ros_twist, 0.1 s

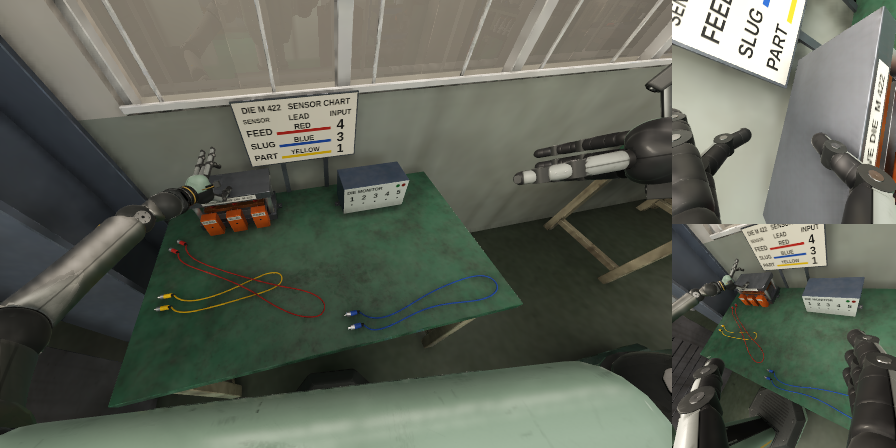R 387 -360 496, 54 58 -61, 52 -80 -30, 126, tips 0 -75 145, 23 74 147, 0 74 147, -23 74 147. L 795 333 203, 88 -34 -33, -42 -21 -88, 64, tips 0 39 143, 23 -100 131, 0 -43 145, -23 -100 131. Base. Camera 125 -10 719, 63 -6 -77, -9 -100 0

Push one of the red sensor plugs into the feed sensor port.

right_twist: {linear: {x: 0.007, y: 0.005, z: -0.001}, angular: {x: 0.00, y: 0.00, z: 0.00}}
right_gripper: {position: 0.126}
right_thumb: {thumb_x: 0.000, thumb_y: 0.000, thumb_z: 0.000}
right_index: {index_x: 0.000, index_y: 0.000, index_z: 0.000}
right_middle: {middle_x: 0.000, middle_y: 0.000, middle_z: 0.000}
right_ring: {ring_x: 0.000, ring_y: 0.000, ring_z: 0.000}
left_twist: {linear: {x: -0.026, y: 0.003, z: 0.042}, angular: {x: 0.00, y: 0.00, z: 0.00}}
left_gripper: {position: 0.079}
left_thumb: {thumb_x: 0.000, thumb_y: 0.013, thumb_z: 0.001}
left_index: {index_x: 0.000, index_y: 0.000, index_z: 0.000}
left_middle: {middle_x: 0.000, middle_y: 0.000, middle_z: 0.000}
left_ring: {ring_x: 0.000, ring_y: 0.000, ring_z: 0.000}
cmd_vel: {linear: {x: 0.000, y: 0.000}, angular: {z: 0.00}}
